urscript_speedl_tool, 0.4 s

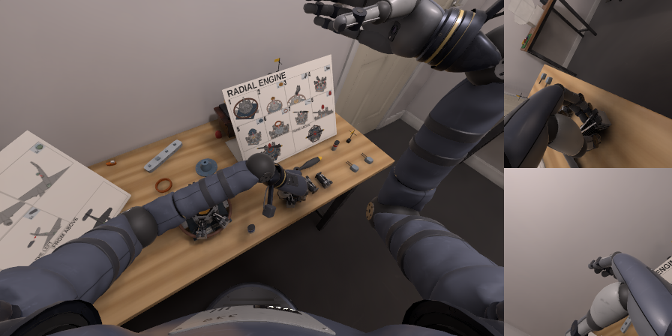R 99 94 331, -99 -5 -11, -11 -5 99, 96, tips 15 -12 123, 21 106 124, 4 106 125, -13 107 122, -28 104 102. L 125 606 315, 0 99 17, -100 0 -1, 23, tips 15 -26 125, 24 -65 126, 6 -64 126, -10 -41 66, -21 -39 59. Base. Head 0 54. Camera 625, 0 81 58, 100 0 0

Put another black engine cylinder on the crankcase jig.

speedl(in_tool([0.000, 0.000, 0.000, 0.00, 0.00, 0.00]), a=5) # right
rq_move(0) # right
set_thumb([0.000, 0.000, 0.000]) # right
set_index([0.000, 0.000, 0.000]) # right
set_middle([0.000, 0.000, 0.000]) # right
set_ring([0.000, 0.000, 0.000]) # right
set_little([0.000, 0.000, 0.000]) # right
speedl(in_tool([-0.001, 0.000, -0.006, 0.00, 0.00, 0.00]), a=5) # left
rq_move(244) # left
set_thumb([0.010, -0.084, -0.042]) # left
set_index([-0.006, 0.037, -0.015]) # left
set_middle([-0.002, 0.039, -0.019]) # left
set_ring([0.000, 0.000, -0.012]) # left
set_little([0.001, 0.000, -0.008]) # left
set_base([0.000, 0.000, 0.000])
set_head([0.00, 0.00])
